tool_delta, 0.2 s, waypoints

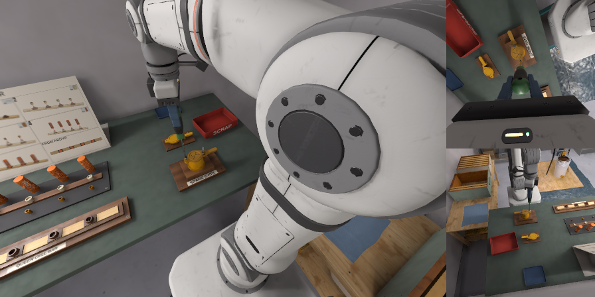R -131 296 392, 0 100 0, 16 0 -99, 31. Camera 562, 0 73 68, 100 0 0

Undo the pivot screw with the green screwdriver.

R499499502500499436469
